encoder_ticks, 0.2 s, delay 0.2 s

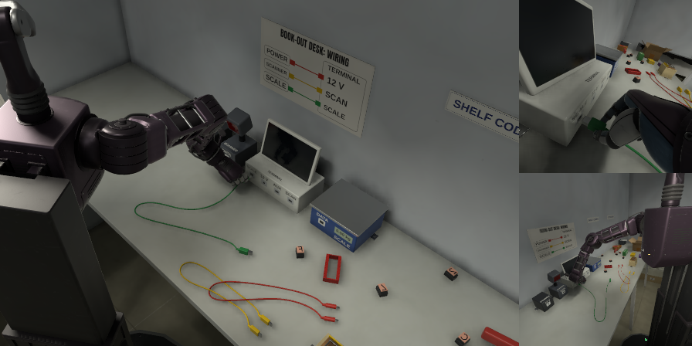R joints 74 21 -139 61 -106 74 12, 501 -321 47, 34 -29 -90, -58 -81 4, 6, tips 13 26 104, 13 51 105, 6 38 53, -9 36 47, -18 35 43. Torso joints 849. Base. Camera -633 -558 1139, 73 12 -68, 17 -99 1
2888,2293,464,2737,838,2888,2186,6,13,26,104,13,51,105,6,38,53,-9,36,47,-18,35,43,849,0,0,2048

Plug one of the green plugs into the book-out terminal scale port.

2889,2297,460,2737,827,2871,2162,0,14,34,102,14,43,103,6,38,53,-9,36,47,-18,35,43,849,0,0,2048
